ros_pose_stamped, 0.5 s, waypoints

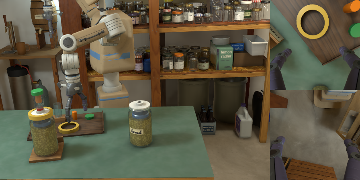R 341 -225 298, 0 0 -100, 0 100 0, 126, tips 0 -74 146, 0 74 147. L 233 623 92, -1 1 -100, -60 -80 0, 106, tips 0 62 146, 0 -61 147. Base. Camera 224 1935 668, -18 -92 -35, -98 20 -5
right_pose: {position: {x: 0.3410, y: -0.2254, z: 0.2980}, orientation: {x: -0.001, y: -1.000, z: 0.000, w: 0.000}}
right_gripper: {position: 0.1261}
right_thumb: {thumb_x: 0.0000, thumb_y: -0.0744, thumb_z: 0.1461}
right_index: {index_x: 0.0000, index_y: 0.0736, index_z: 0.1467}
left_pose: {position: {x: 0.2327, y: 0.6229, z: 0.0917}, orientation: {x: -0.949, y: 0.316, z: 0.004, w: 0.003}}
left_gripper: {position: 0.1060}
left_thumb: {thumb_x: 0.0000, thumb_y: 0.0617, thumb_z: 0.1462}
left_index: {index_x: 0.0000, index_y: -0.0609, index_z: 0.1471}
base: {forward: 0.0000, left: 0.0000, turn_left: 0.000}

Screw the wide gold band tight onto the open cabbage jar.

right_pose: {position: {x: 0.3409, y: -0.2254, z: 0.2980}, orientation: {x: -0.001, y: -1.000, z: -0.001, w: 0.000}}
left_pose: {position: {x: 0.2783, y: 0.5939, z: 0.0508}, orientation: {x: -0.942, y: 0.335, z: 0.000, w: 0.002}}
left_gripper: {position: 0.1054}
left_thumb: {thumb_x: 0.0000, thumb_y: 0.0614, thumb_z: 0.1462}
left_index: {index_x: 0.0000, index_y: -0.0615, index_z: 0.1469}
